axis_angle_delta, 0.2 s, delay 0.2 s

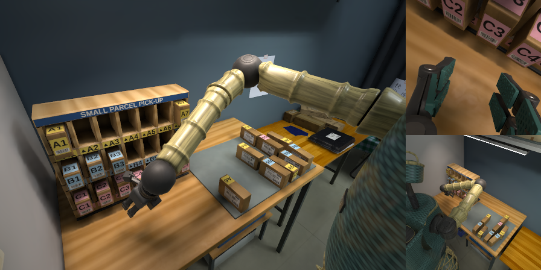R 708 195 99, 55 0 -84, -1 -100 0, 59. Base. Camera 272 433 649, 51 -69 -51, -79 -61 4

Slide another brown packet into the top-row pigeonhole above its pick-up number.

position: -3.3 -9.7 0.2; rotation: 0.00 0.05 1.00 19.6
base: 0.0 0.0 0.0
